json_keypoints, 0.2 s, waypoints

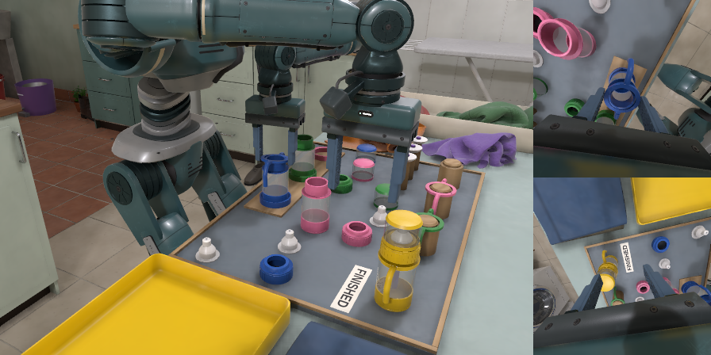R 543 -312 1015, -1 0 -100, -100 -1 1, 72. L 290 -81 920, 1 0 -100, -99 -14 -1, 60. Base. Camera 692 -854 1291, -43 79 -43, 88 48 0
{"right": {"points": [543.9, -311.4, 1134.8, 589.0, -311.6, 1014.5, 497.1, -312.2, 1015.2]}, "left": {"points": [289.2, -80.7, 1040.2, 250.6, -86.9, 920.0, 329.3, -75.7, 920.4]}, "base": [0.0, 0.0, 0.000]}

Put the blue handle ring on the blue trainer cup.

{"right": {"points": [543.9, -311.8, 1134.8, 588.9, -311.8, 1014.4, 496.9, -312.5, 1015.2]}, "left": {"points": [288.6, -81.3, 1029.2, 252.6, -87.1, 909.1, 325.7, -76.6, 909.3]}, "base": [-0.2, -0.1, 0.000]}
